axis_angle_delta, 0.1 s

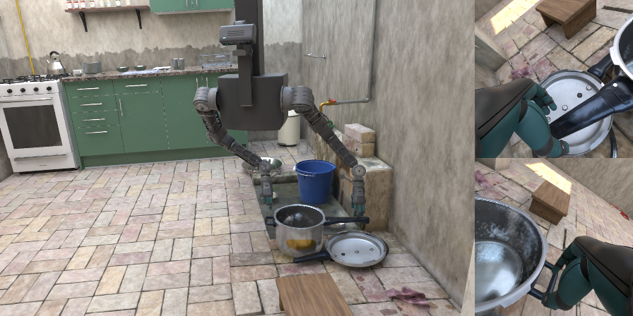R -61 61 248, -5 3 -100, 97 24 -4, 23, tips 15 20 125, 15 73 126, 6 44 74, -10 40 66. L -129 520 229, -25 -11 -96, -94 -23 27, 57, tips 15 -11 124, 21 -83 125, 4 -83 125, -12 -84 122. Base. Camera 1706 481 1164, -90 -31 -32, -30 95 -6

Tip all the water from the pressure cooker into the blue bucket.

right position: 0.1 0.0 -0.1; rotation: 0.23 -0.96 -0.15 0.1; gripper: 2.3; thumb: 0.1 0.0 -0.1; index: 0.0 0.0 0.0; middle: -0.1 0.0 0.0; ring: 0.0 0.0 0.0
left position: 0.1 0.0 -0.1; rotation: 0.00 -0.99 -0.16 0.1; gripper: 5.8; thumb: 0.0 0.0 0.0; index: 0.0 0.0 0.0; middle: 0.0 -0.1 0.0; ring: 0.0 -0.1 0.0
base: 0.0 0.0 0.0
